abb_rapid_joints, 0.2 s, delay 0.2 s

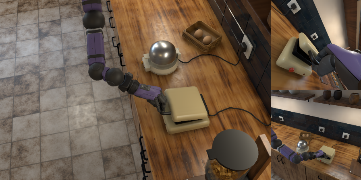R joints 5 32 53 -62 -22 -23, 615 191 113, 42 32 -85, 23 87 44, 0, tips 15 42 120, 21 52 120, 4 56 122, -12 65 120, -28 52 107. Torso joints 454. Camera 1306 3 1213, -59 7 -81, 19 98 -5
MoveAbsJ [5.4,32.4,52.8,-62.3,-22.4,-23.3], vmax, fine, tool0;
g_MoveTo 0.0;
Set_thumb [15.2,42.0,120.5];
Set_index [21.1,52.0,120.1];
Set_middle [3.9,56.2,122.2];
Set_ring [-12.2,65.5,120.0];
Set_little [-27.7,52.5,106.7];
Set_torso [453.7];

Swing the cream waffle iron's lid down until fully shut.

MoveAbsJ [5.8,32.8,48.8,-60.9,-20.7,-26.7], vmax, fine, tool0;
Set_thumb [16.2,49.9,117.5];
Set_index [20.1,46.0,118.1];
Set_middle [3.9,53.2,121.3];
Set_ring [-12.4,61.5,118.6];
Set_little [-27.7,51.5,106.7];
